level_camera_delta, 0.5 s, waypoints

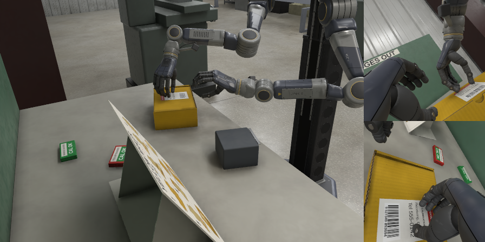R -79 480 1194, 0 100 0, -41 0 -91, 33, tips 15 23 125, 21 71 126, 4 71 125, -13 72 121, -27 74 109. L 44 440 1109, -84 50 20, 49 86 -11, 47, tips 15 -16 124, 21 -78 126, 4 -78 125, -12 -78 122, -28 -80 109. Base. Camera 1380, -3 46 89, 100 6 0

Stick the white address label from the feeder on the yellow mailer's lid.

R521516502500500500501t500499500i500500500m500500500l500500500 L502499501500500500501t500501500i500500500m500501500r500501500l500500500 B500500500
